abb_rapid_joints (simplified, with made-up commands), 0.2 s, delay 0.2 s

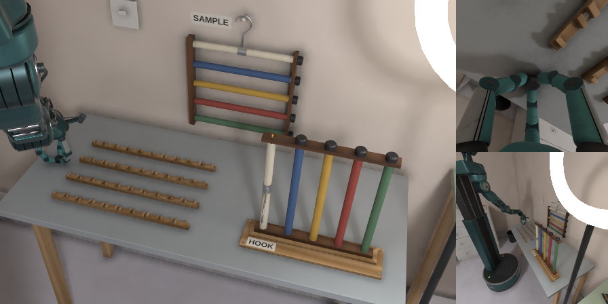R joints -74 34 39 -25 -38 -141, 255 496 734, 0 0 -100, -65 -76 0, 19, tips 0 -17 151, 16 9 151, -15 9 151. Torso joints 704. Base. Camera -49 -744 1759, 47 61 -64, 80 -59 2
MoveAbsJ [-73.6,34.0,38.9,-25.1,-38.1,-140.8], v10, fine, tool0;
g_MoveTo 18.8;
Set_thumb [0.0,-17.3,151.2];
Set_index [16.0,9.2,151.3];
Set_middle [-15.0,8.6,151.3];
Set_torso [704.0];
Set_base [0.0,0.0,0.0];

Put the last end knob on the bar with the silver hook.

MoveAbsJ [-73.7,30.6,53.4,-20.6,-48.2,-147.0], v300, fine, tool0;
g_MoveTo 3.9;
Set_thumb [0.0,-4.1,144.5];
Set_index [-2.1,-1.2,140.4];
Set_middle [2.8,-1.6,140.5];
